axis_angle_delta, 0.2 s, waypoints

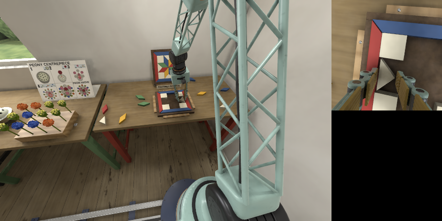R 719 -21 49, 0 -17 -99, 0 99 -17, 43. Base. Camera 58 199 652, 66 -9 -75, -13 -99 0

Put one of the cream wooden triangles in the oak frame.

position: 0.0 -0.5 0.0; rotation: 0.84 -0.13 0.52 0.4
base: 0.0 0.1 0.0
